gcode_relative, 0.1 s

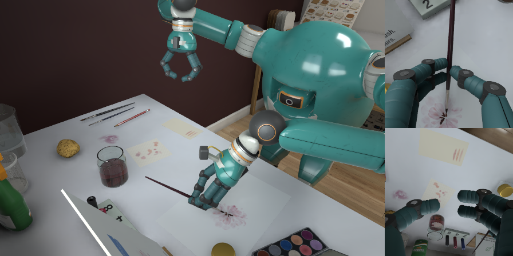R 464 -223 211, 12 5 -99, -42 91 0, 22, tips 0 -20 130, 12 19 130, -12 19 131. L 661 70 61, 47 -36 -81, -61 -79 0, 1, tips 0 10 145, 12 -9 146, -12 -9 146. Base. Camera 966 380 536, -57 -62 -54, -74 67 1

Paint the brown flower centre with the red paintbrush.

T1 G91 G1 X0.0 Y0.0 Z0.0 A0.0 B0.0 C0.0 S22.4
T2 G91 G1 X-1.2 Y1.2 Z2.2 A0.0 B0.0 C0.0 S0.0
